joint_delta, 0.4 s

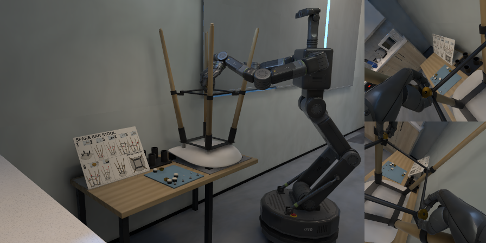R joints 75 23 -47 56 64 -75 -16, 665 -179 1047, 0 -4 -100, 80 60 -2, 25, tips 15 27 125, 24 66 126, 6 67 126, -10 40 66, -22 39 59. L joints 71 12 -49 68 16 -107 70, 632 164 1049, -1 3 -100, -73 -68 -2, 26, tips 15 -28 125, 24 -67 126, 6 -70 126, -10 -40 66, -21 -39 59. Torso joints 344. Base. Camera 554 2114 1266, 12 -97 -21, -99 -13 0

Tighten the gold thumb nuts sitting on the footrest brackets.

R470500494602313466833480t503527490i498488495m499488494r500500497l501500497 L473572516585601612295481t501481494i499509497m500513496r500500497l501500497 B500500500
